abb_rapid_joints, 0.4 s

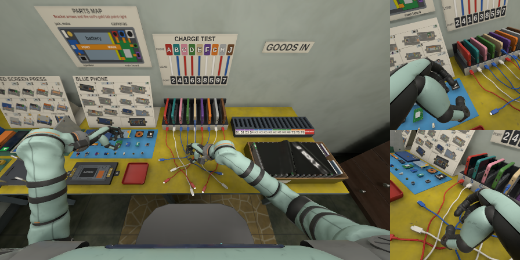R joints 21 23 -42 112 51 -67 64, 370 31 890, -21 53 -82, 93 36 0, 11, tips 14 23 90, 15 56 91, 5 37 63. L joints 2 26 22 130 94 -108 61, 378 286 1012, 3 -57 -82, -100 -4 0, 14, tips 14 -21 91, 14 -58 91, 6 -37 62. Torso joints 319. Base. Head 0 49. Camera 98 1 1442, 62 0 -79, 0 -100 0
T_ROB_R: MoveAbsJ [20.5,22.6,-42.3,111.5,51.0,-67.3,63.8], vmax, fine, tool0;
T_ROB_R: g_MoveTo 10.7;
T_ROB_R: Set_thumb [14.4,23.1,90.3];
T_ROB_R: Set_index [14.6,56.0,91.2];
T_ROB_R: Set_middle [5.4,36.9,62.6];
T_ROB_L: MoveAbsJ [2.1,25.9,22.5,129.7,93.6,-108.5,60.6], vmax, fine, tool0;
T_ROB_L: g_MoveTo 13.9;
T_ROB_L: Set_thumb [14.0,-20.8,90.6];
T_ROB_L: Set_index [14.1,-57.8,91.4];
T_ROB_L: Set_middle [5.5,-36.9,61.9];
Set_torso [319.0];
Set_base [0.0,0.0,0.0];
Set_head [-0.2,48.7];

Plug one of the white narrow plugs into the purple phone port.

T_ROB_R: MoveAbsJ [20.7,17.5,-47.2,99.9,46.7,-57.2,55.1], vmax, fine, tool0;
T_ROB_R: g_MoveTo 10.8;
T_ROB_R: Set_thumb [14.4,22.5,90.5];
T_ROB_R: Set_index [14.6,56.0,91.1];
T_ROB_R: Set_middle [4.6,36.9,62.2];
T_ROB_L: g_MoveTo 14.6;
T_ROB_L: Set_thumb [14.1,-20.7,90.6];
T_ROB_L: Set_index [14.1,-57.9,91.4];
T_ROB_L: Set_middle [5.6,-37.0,61.8];
Set_base [0.0,0.1,0.0];
